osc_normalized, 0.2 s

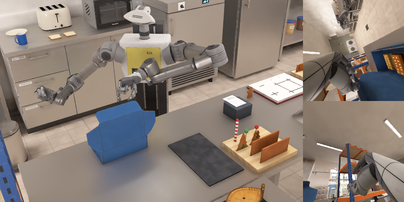R 553 -456 1021, 78 62 -6, 36 -37 86, 19, tips 15 26 134, 16 75 136, 7 47 81, -11 44 71. L 633 -3 1089, 92 2 -38, -2 100 0, 18, tips 15 -26 134, 16 -75 135, 7 -47 80, -11 -44 71. Base. Camera 2014 387 1897, -85 -16 -50, -16 99 -4

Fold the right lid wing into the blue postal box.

[-0.002, 0.000, 0.001, 0.000, 0.000, 0.000, 0.63, 0.000, 0.000, 0.000, 0.000, 0.000, 0.000, 0.000, 0.000, 0.000, 0.000, 0.000, 0.000, -0.002, 0.000, 0.001, 0.000, 0.000, 0.000, 0.65, 0.000, 0.000, 0.000, 0.000, 0.000, 0.000, 0.000, 0.000, 0.000, 0.000, 0.000, 0.000, -0.022, -0.246, 0.081]
